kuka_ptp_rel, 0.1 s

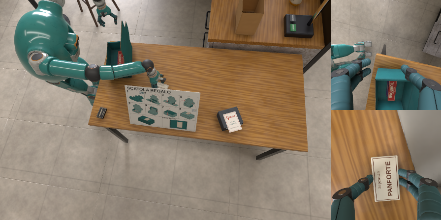R joints 106 42 -102 43 -77 65 -43, 709 -272 32, 20 -11 -97, -41 -91 2, 53, tips 0 -35 145, 12 34 147, -12 35 146. L joints 122 74 -89 128 -73 79 79, 376 163 164, 0 0 -100, 100 2 0, 66, tips 0 42 146, 12 -41 147, -12 -41 147. Torso joints 437. Base. Camera 848 -910 1364, -8 33 -94, 100 -1 -8

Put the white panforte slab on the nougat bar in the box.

R: PTP_REL {A1 2.21, A2 1.63, A3 0.17, A4 2.09, A5 0.01, A6 1.89, A7 0.80}
R: GRIP(37.9)
L: PTP_REL {A1 0.01, A2 -0.09, A3 0.00, A4 -0.12, A5 0.02, A6 0.03, A7 -0.02}
L: GRIP(66.5)
